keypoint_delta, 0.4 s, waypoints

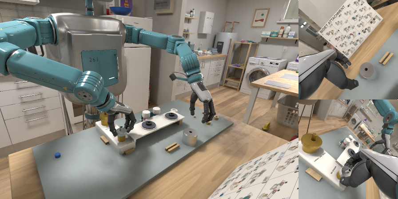R -87 346 515, 1 100 1, 77 -1 63, 33, tips 15 22 124, 24 69 125, 6 70 125. L 218 310 588, 1 100 -2, -50 2 86, 52, tips 15 -13 125, 24 -80 126, 6 -80 125. Base. Camera 436, 2 39 92, 100 -5 0

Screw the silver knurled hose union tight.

R501500500505499523497499476t502510498i499494499m500495499 L500499500498500503503500496t500500500i500500500m500500500 B500500500
